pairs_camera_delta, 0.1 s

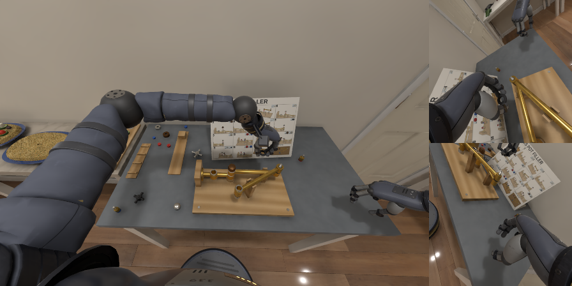R 507 212 485, 0 68 74, -58 -60 55, 36, tips 14 21 124, 24 73 126, 6 73 125, -10 40 66, -21 39 59. L 184 36 539, 0 68 73, -98 16 -15, 20, tips 15 -28 124, 24 -62 125, 6 -64 125, -11 -43 56, -22 -42 51. Base. Camera 610, 0 -68 -73

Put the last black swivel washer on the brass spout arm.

R: position x=+0 y=+0 z=+0 thumb thumb_x=+0 thumb_y=+0 thumb_z=+0 index index_x=+1 index_y=+0 index_z=+0 middle middle_x=+0 middle_y=+0 middle_z=+0 ring ring_x=+0 ring_y=+0 ring_z=+0 little little_x=+0 little_y=+0 little_z=+0 | L: position x=+46 y=+17 z=-2 rotation rx=-0.1 ry=+3.9 rz=+3.9 grip=-15 thumb thumb_x=+0 thumb_y=-14 thumb_z=-3 index index_x=-1 index_y=+6 index_z=-2 middle middle_x=+0 middle_y=+8 middle_z=-3 ring ring_x=+0 ring_y=+0 ring_z=+0 little little_x=+1 little_y=+1 little_z=+1 | base forward=+0 left=+0 turn_left=+0.0
